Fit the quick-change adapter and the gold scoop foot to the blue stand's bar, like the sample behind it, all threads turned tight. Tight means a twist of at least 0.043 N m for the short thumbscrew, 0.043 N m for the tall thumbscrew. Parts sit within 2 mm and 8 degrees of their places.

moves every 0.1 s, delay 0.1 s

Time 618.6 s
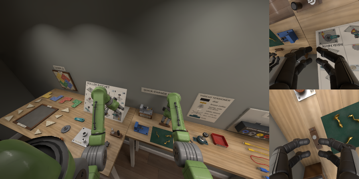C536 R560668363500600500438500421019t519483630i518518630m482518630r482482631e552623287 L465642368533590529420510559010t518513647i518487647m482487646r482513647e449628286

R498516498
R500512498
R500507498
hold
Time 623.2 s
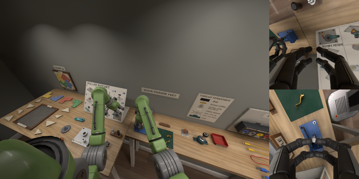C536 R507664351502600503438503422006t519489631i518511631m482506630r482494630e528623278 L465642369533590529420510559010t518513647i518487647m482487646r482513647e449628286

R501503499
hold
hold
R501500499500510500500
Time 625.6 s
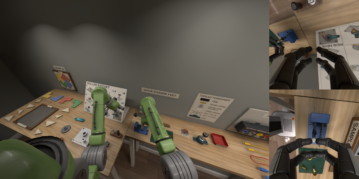C536 R515665347500600500528500596006t519489630i518511631m482506630r482494630e533610273 L465642369533590529420510559010t518513647i518487647m482487646r482513647e449628286

R496500494500544500500
R496500494500544500500
R495500495500544500500
R494500496500544500500
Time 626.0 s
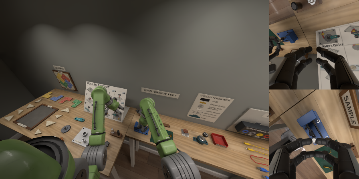C536 R513665345500600500579500562006t519489630i518511631m482506630r482494630e533607270 L465642369533590529420510559010t518513647i518487647m482487646r482513647e449628286

R494500497500542500500
R495500497500535500500
R496500498500527500500
R498499499500516500500
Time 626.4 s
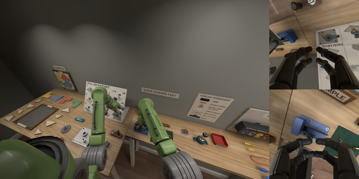C536 R511665344500600500600500509006t519489630i518512631m482506630r482494630e532603270 L465642369533590529420510559010t518513647i518487647m482487646r482513647e449628286

hold
hold
hold
Rt500503498i500495498m500496498r500504498
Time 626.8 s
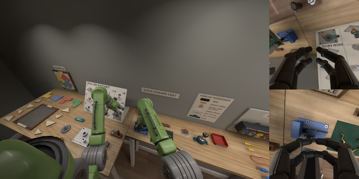C536 R510665344500600500600500494006t519489631i518512631m482506630r482494630e532602270 L465642369533590529420510559010t518513647i518487647m482487646r482513647e449628286

Rt500501500i500499500m500499500r500501500
Rt500499500i500501500m500501500r500499500
Rt500498500i500502500m500502500r500498500
Rt500497500i500503500m500502500r500498500
Rt500496500i500504500m500503500r500496500
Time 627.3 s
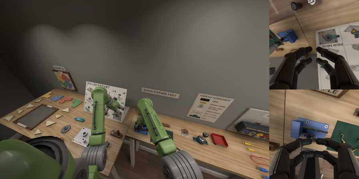C536 R510665344500600500600500495008t519488631i518512631m482507630r482493630e532602270 L465642369533590529420510559010t518513647i518487647m482487646r482513647e449628286

Rt500496500i500504500m500508500r500492500
Ri500502500
hold
hold
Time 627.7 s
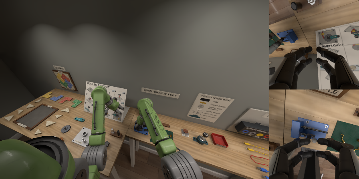C536 R510665344500600500600500495016t519483631i518516631m482513630r482487630e532602270 L465642369533590529420510559010t518513647i518487647m482487646r482513647e449628286

R501500499500494500500
R503500499500484500500t499501500
R505500499500471500500
R507500500500457500500
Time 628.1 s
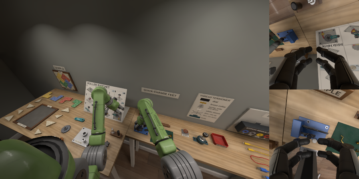C536 R511665344500600500600500505017t519483631i518516631m482516630r482484630e532603270 L465642369533590529420510559010t518513647i518487647m482487646r482513647e449628286

R508500501500447500500
R508499503500442500500
R507499505500440500500
R505499507500440500500
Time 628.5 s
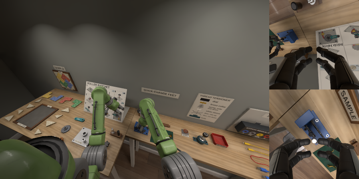C536 R513665345500600500574500568016t518484631i518516631m482516630r482484630e533606270 L465642369533590529420510559010t518513647i518487647m482487646r482513647e449628286

R503500507500440500500
R502500508500440500500
R500500508500440500500
R498499507500440500500
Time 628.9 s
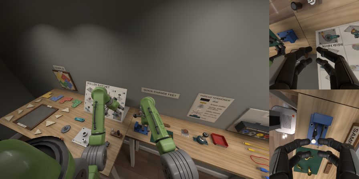C536 R515665349501600500497500600016t518484631i518516631m482516630r482484630e533609274 L465642369533590529420510559010t518513647i518487647m482487646r482513647e449628286

R496499506500440500500
R495499505500439500500
R493499504500440501500
R492500502500440501500
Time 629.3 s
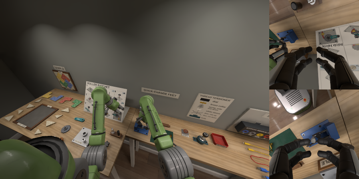C536 R513665352501600500422500563016t518484631i518516631m482516630r482484630e532611277 L465642369533590529420510559010t518513647i518487647m482487646r482513647e449628286

R492500500501440500500
R492500498501440500500
R492499496500439500500
R492499495500440500500
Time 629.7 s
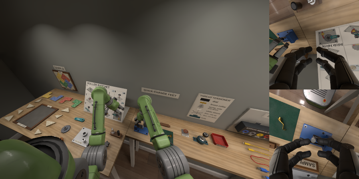C536 R510666353500600500402500482016t518484631i518516631m482516630r482484630e530615278 L465642368533590529420510559010t518513647i518487647m482487646r482513647e449628286

R493500493500441500500
R495500492500442500500
R497500492500450500500
R498499494501462500500
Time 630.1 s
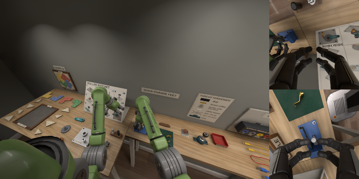C536 R507666351500600500448500415016t518484631i518516631m482516630r482484630e529618278 L465642368533590529420510559010t518513647i518487647m482487646r482513647e449628286

R499500495500476500500
R500499497500489500500
hold
hold
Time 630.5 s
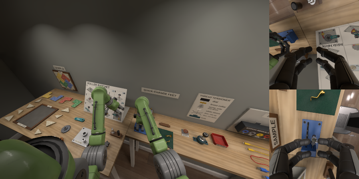C536 R506666349500600500484500401016t518484631i518516631m482516630r482484630e528620277 L465642369533590529420510559010t518513647i518487647m482487646r482513647e449628286

R502499498
R503499498
hold
hold
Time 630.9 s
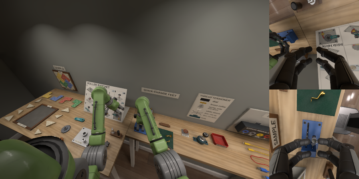C536 R506666349500600500484500401016t518484631i518516631m482516630r482484630e529620277 L465642369533590529420510559010t518513647i518487647m482487646r482513647e449628286

hold
Rt500505500i500495500m500496501r500504501
hold
Ri500495500m500495500r500505500
Rt500499500i500499500m500495500r500505500
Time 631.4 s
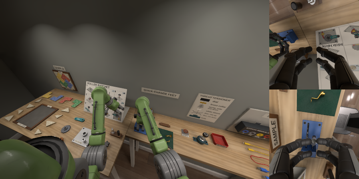C536 R506666349500600500484500401009t518488631i518513631m482513631r482487631e529620277 L465642369533590529420510559010t518513647i518487647m482487646r482513647e449628286

Rm500495500r500505500
Ri500500499m500495500r500505500
Rm500495500r500505500
Rt500502499i500496498m500498498r500502498
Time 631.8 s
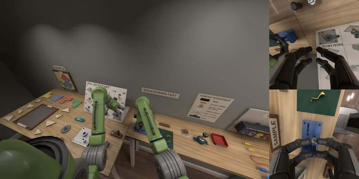C536 R506666349500600500484500401010t518486631i518513631m482508631r482493631e529620277 L465642369533590529420510559010t518513647i518487647m482487646r482513647e449628286

Rt500504498i500493497m500496497r500504497
Rt500506496i500490495m500493494r500507494
R501499499500506500500t500505497i500493496m500494496r500506496
R501499501500516500500t500504499i500494498m500496498r500504498
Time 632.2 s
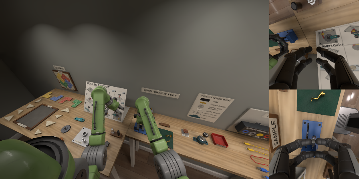C536 R506666349500600500484500401007t518488630i518511630m482506629r482494629e529620277 L465642369533590529420510559010t518513647i518487647m482487646r482513647e449628286

R502499503500527500500
R503500504501537500500
R504500504501543500500
R505500504500545500500
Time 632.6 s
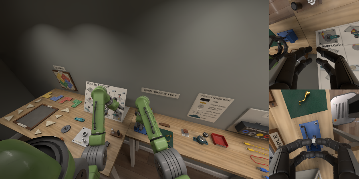C536 R507666351500600501444501417007t518488631i518511631m482506629r482494630e529618278 L465642369533590529420510559010t518513647i518487647m482487646r482513647e449628286

R505500504500546501500
R506500503500546501500
R507500501500545500500
R507500500500545500500
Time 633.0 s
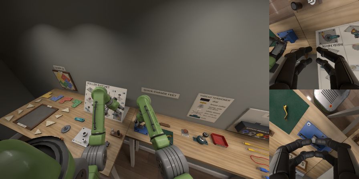C536 R509666353500600500405500468007t518488631i518511631m482506629r482494630e529614279 L465642369533590529420510559010t518513647i518487647m482487646r482513647e449628286

R507500499501546500500
R507500497501546500500e504498498
R507500496500546500500
R507500496500545500500
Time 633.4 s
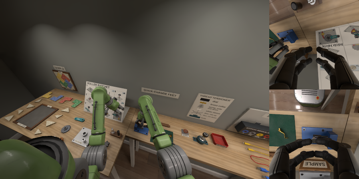C536 R512666353500600500405500532007t518488631i518511631m482506629r482494630e531611278 L465642369533590529420510559010t518513647i518487647m482487646r482513647e449628286

R506500495500545500500
R506500494501545500500
R505500493501546500500
R504501492500546500500
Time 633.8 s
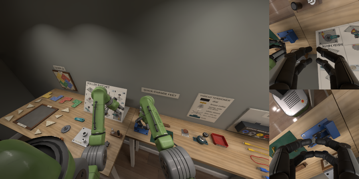C536 R514666351500600500444500583007t518488631i518511631m482506629r482494630e532609276 L465642369533590529420510559010t518513647i518487647m482487646r482513647e449628286

R503501492500545500500
R501500492500545500500
R500501492500546500500
R499501492500546500500
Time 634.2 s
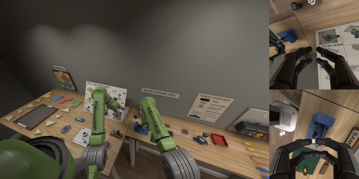C536 R515666348500600500505500600007t518488631i518511631m482506629r482494630e533606273 L465642369533590529420510559010t518513647i518487647m482487646r482513647e449628286

R498501492500545500500
R497501492500545500500
R496500493500546500500
R495500494500545500500
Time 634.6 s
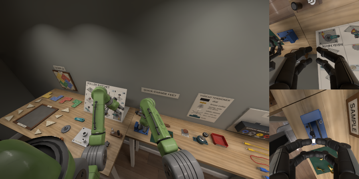C536 R514666346500600500565500576007t518488630i518511631m482506629r482494630e533603271 L465642369533590529420510559010t518513647i518487647m482487646r482513647e449628286

R494501495500545500500
R494501496500546500500
R494501497500541500500
R495501498500534500500
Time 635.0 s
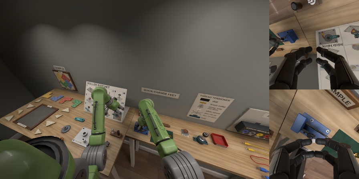C536 R512666344500600500598500521007t518488630i518511631m482506629r482494630e532603270 L465642369533590529420510559010t518513647i518487647m482487646r482513647e449628286

R497501499500523500500i500493496
hold
hold
R500500498
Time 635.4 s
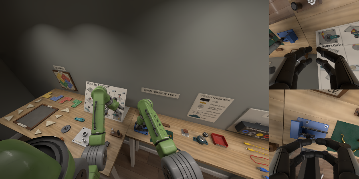C536 R510666344500600501600500494007t518488630i518511631m482506629r482494630e532603270 L465642369533590529420510559010t518513647i518487647m482487646r482513647e449628286

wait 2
Rt500502499i500495497m500498499r500503499
Rt500501500i500499500m500499500r500501500
Rt500499500i500501500m500501500r500499500
Rt500498500i500502500m500501500r500498500
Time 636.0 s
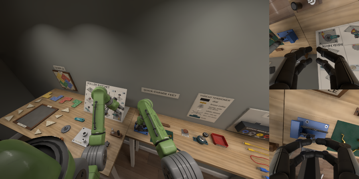C536 R510666344500600500600500494007t518488630i518511631m482507630r482494630e532603269 L465642369533590529420510559010t518513647i518487647m482487646r482513647e449628286

R500500499500500500500t500497500i500502500m500502500
Rt500497500i500503500m500503500r500497500
Rt500496500i500505500m500508500r500492500
Rt500498500i500504500
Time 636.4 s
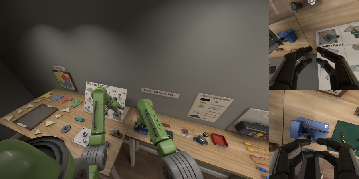C536 R510666344500600500600500494012t518485630i518514631m482508630r482492630e532603269 L465642369533590529420510559010t518513647i518487647m482487646r482513647e449628286

Ri500502499
hold
R502500499500497500500
R503500499500487500500i500499500
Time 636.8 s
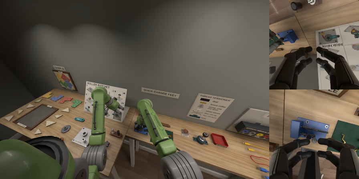C536 R510666344500600500600500494017t518483630i518517630m482515630r482485630e532603269 L465642369533590529420510559010t518513647i518487647m482487646r482513647e449628286

R505499499500475500500
R507499500500461500500
R508499501500449500500
R508500503500443500500
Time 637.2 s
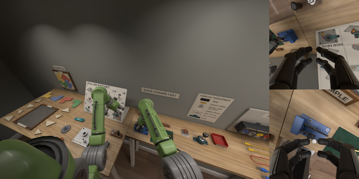C536 R512666344500600500596500527017t518483630i518516630m482516630r482484630e532604269 L465642369533590529420510559010t518513647i518487647m482487646r482513647e449628286

R507499505500441500500
R506499506500440500500
R504499507500440500500
R502500507500440500500
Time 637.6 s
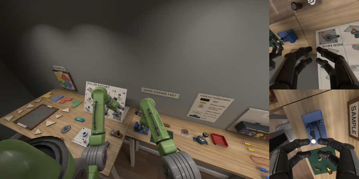C536 R514666347500600500545500589017t518483630i518516630m482516630r482484630e533607271 L465642369533590529420510559010t518513647i518487647m482487646r482513647e449628286

R501499508500439500500
R499499507500439500500
R496499507500440500500
R494499506500440500500
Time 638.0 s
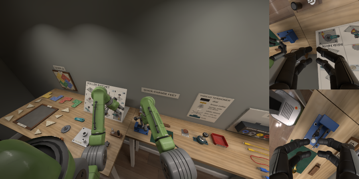C536 R515666350500600500461500592017t518483630i518516630m482516630r482484630e533610275 L465642369533590529420510559010t518513647i518487647m482487646r482513647e449628286

R494499505500440500500
R493499502501440500500
R492499501501440500500
R492500498500439500500
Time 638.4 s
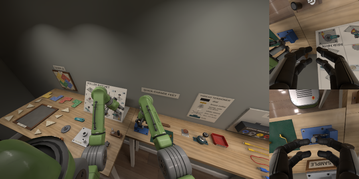C536 R512666353500600500405500532017t518483630i518516630m482516630r482484630e531612278 L465642368533590529420510559010t518513647i518487647m482487646r482513647e449628286

R492499497500440500500
R492499495500440500500
R493499494500440500500
R494500492500442500500
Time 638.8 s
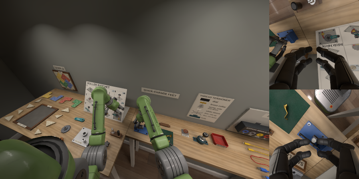C536 R508666352500600500414500448017t518483630i518516630m482516630r482484630e529616278 L465642368533590529420510559010t518513647i518487647m482487646r482513647e449628286

R496500492500447500500
R498500493500458500500
R499499495500472500500
R500499496500486500500
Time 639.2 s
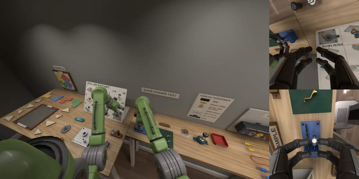C536 R506666350500600500472500404017t518483630i518516630m482516630r482484630e529619277 L465642369533590529420510559010t518513647i518487647m482487646r482513647e449628286

hold
hold
Rt501501500i500499500r500501500
Rt501505500i500495500m500496500r500504500
hold
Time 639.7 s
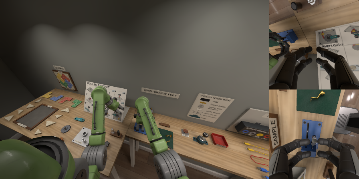C536 R506666349500600500484500401016t518483630i518516630m482516630r482484630e528620277 L465642369533590529420510559010t518513647i518487647m482487646r482513647e449628286

Rt500505500i500495500m500496500r500504500
Rt500501500i500498500m500496500r500504500
Rt500498500i500501500m500496501r500504501
Rm500496501r500504501
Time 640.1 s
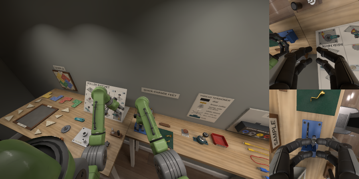C536 R506666349500600500484500401008t519488631i518512631m482511630r482489630e528620277 L465642369533590529420510559010t518513647i518487647m482487646r482513647e449628286

Rm500495500r500505500
Rt500501500i500499500m500499500r500501500
Rt500504499i500495498m500497498r500503498
Rt500502500i500499500m500499500r500501500
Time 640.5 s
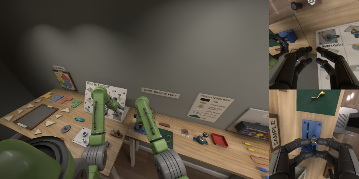C536 R506666349500600500484500401011t519486631i518513631m482507631r482493631e528620277 L465642369533590529420510559010t518513647i518487647m482487646r482513647e449628286

Rm500499499r500501499
Rt500503498i500496498m500496498r500504498
Rt500505497i500493496m500493496r500507496
Rt500506497i500491495m500492495r500508495
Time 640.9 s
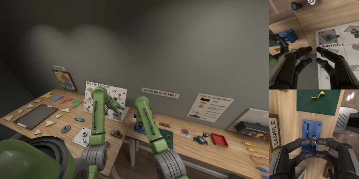C536 R506666349500600500484500401009t519487631i518513631m482507630r482493630e528620277 L465642369533590529420510559010t518513647i518487647m482487646r482513647e449628286

R501499500500507500500t500503499i500495498m500495498r500505498
R501500502500518500500
R502500503500530500500m500495498r500505498
R503500504500539500500
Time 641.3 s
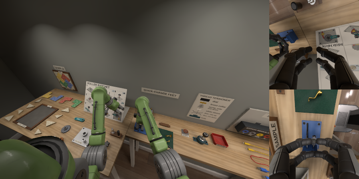C536 R506666350500600500473500404007t519488630i518512630m482506630r482494630e528619277 L465642369533590529420510559010t518513647i518487647m482487646r482513647e449628286

R504500504500544500500
R505500504501545500500
R506500503501545500500
R507500502500545500500
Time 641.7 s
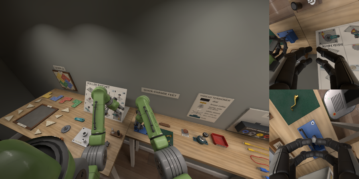C536 R508666352501600500423500436007t519488630i518512630m482506630r482494630e529615278 L465642369533590529420510559010t518513647i518487647m482487646r482513647e449628286

R507500501500545501500
R507500500500545501500
R507500498501546500500
R507500497500546500500e503498498
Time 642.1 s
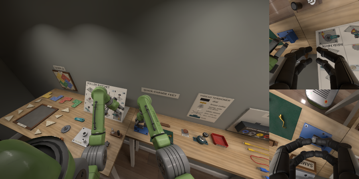C536 R510666353500600500400500494007t519488630i518512630m482506630r482494630e530612279 L465642369533590529420510559010t518513647i518487647m482487646r482513647e449628286

R507500496500545500500
R507500496500545500500
R506500495500546500500
R505501494501546500500
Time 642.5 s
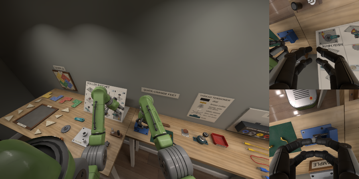C536 R513666352500600500417500556007t519488630i518511630m482506630r482494630e532610277 L465642369533590529420510559010t518513647i518487647m482487646r482513647e449627286

R504501493501545500500
R503501492500545500500
R502501492500546500500
R500500492500546500500
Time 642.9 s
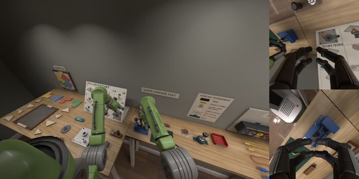C536 R515666350500600500468500595007t519488630i518511630m482506630r482494630e533607275 L465642369533590529420510559010t518513647i518487647m482487646r482513647e449627286

R499500492500546500500
R498500492500545500500
R497501492500546500500
R496501493500545500500
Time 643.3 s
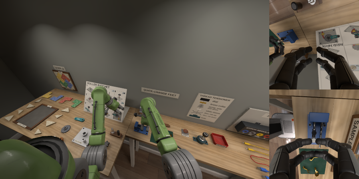C536 R515665347500600500533500595007t519488630i518511630m482506630r482494630e533604272 L465642369533590529420510559010t518513647i518487647m482487646r482513647e449627286

R495501494500545500500
R494501495500546500500
R493501495500546500500
R493500496500545500500
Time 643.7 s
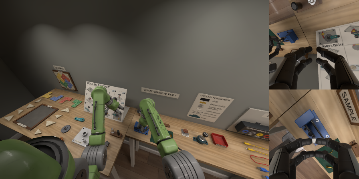C536 R513666345500600501583500556007t519488630i518512630m482506630r482494630e533602270 L465642369533590529420510559010t518513647i518487647m482487646r482513647e449627286

R494500497500539500500
R495500498500532500500i500494497
R497500498500520500500
R498500498499508500500
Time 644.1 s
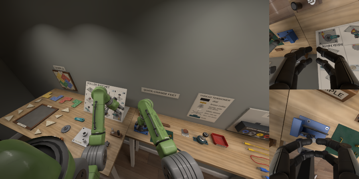C536 R511666344500600501600500502007t519489630i518512630m482506630r482494630e532603269 L465642369533590529420510559010t518513647i518487647m482487646r482513647e449627286

hold
R500501499
hold
Rt500501500i500497499m500498499r500502499
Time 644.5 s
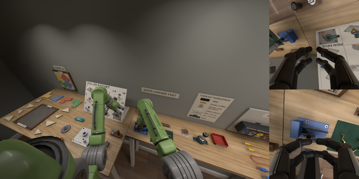C536 R510666344500600500600500494007t519489630i518512630m482506630r482494630e531602270 L465642369533590529420510559010t518513647i518487647m482487646r482513647e449627286

Rt500499500i500500501m500501500r500499500
Ri500501500
Rt500498500i500502500m500502500r500498500
Rt500497500i500503500m500502500r500498500
Rt500495500i500505500m500504500r500496500
